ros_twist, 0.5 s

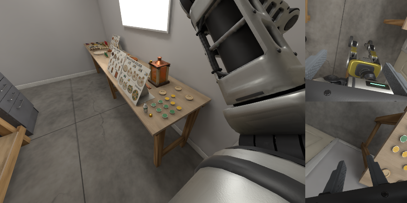R 212 -569 1150, 0 0 -100, 77 64 0, 40. L 305 152 1414, 0 0 -100, 0 -100 0, 110. Base. Head -35 40. Camera 110 -49 1371, 63 -44 -64, -57 -82 0

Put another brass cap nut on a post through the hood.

right_twist: {linear: {x: 0.163, y: 0.134, z: -0.001}, angular: {x: -0.01, y: 0.00, z: 1.42}}
right_gripper: {position: 0.040}
left_twist: {linear: {x: 0.000, y: 0.000, z: 0.000}, angular: {x: 0.00, y: 0.00, z: 0.00}}
left_gripper: {position: 0.110}
cmd_vel: {linear: {x: 0.000, y: 0.000}, angular: {z: 0.000}}
head: {pan: 0.00, tilt: 0.00}
